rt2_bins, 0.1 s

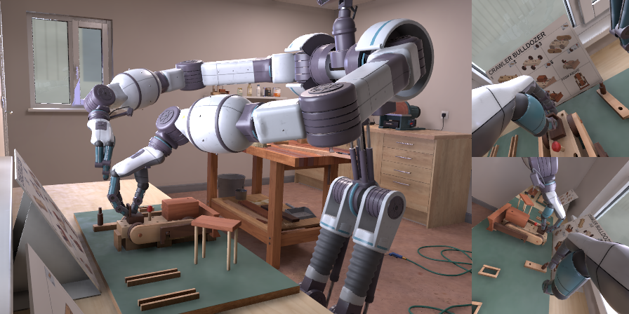R 767 -246 177, 0 1 -100, 24 97 1, 16, tips 21 32 153, 23 83 155, 9 54 93. L 756 -2 127, 5 1 -100, -100 -7 -5, 5, tips 22 -44 153, 34 -68 155, 10 -70 155. Base. Camera 1010 1079 437, -46 -87 -15, -89 46 3

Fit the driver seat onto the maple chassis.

0 133 139 121 128 128 106 215 128 128 128 128 128 128 128 128 128 128 128 128 128 128 128 241 128 128 128 128 127 128 128 128 128 128 128 128
